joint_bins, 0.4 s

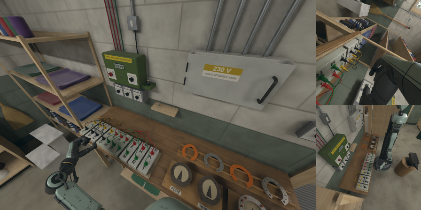R joints 0 14 99 -68 -64 -25, 646 -235 217, -9 -98 -17, 100 -9 0, 24, tips 22 27 129, 23 86 130, 8 52 89, -13 48 79. Torso joints 646. Base. Head -62 38. Camera 71 -76 839, 37 -70 -62, -88 -47 0

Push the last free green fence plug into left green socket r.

done
